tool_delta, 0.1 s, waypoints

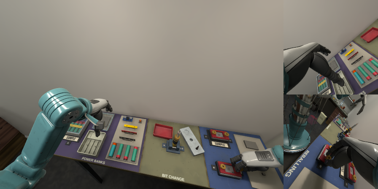R 406 559 152, 0 100 0, -97 0 25, 11, tips 14 32 124, 24 59 125, 6 59 125. L -152 409 283, 0 100 -1, -18 -1 -98, 96, tips 15 12 123, 21 -106 124, 4 -106 125. Base. Camera 1411, 0 69 73, 100 0 0

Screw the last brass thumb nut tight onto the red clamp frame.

R500500501500500474489t501513496i499494498m501495498 L500500500501500500500 B500501500
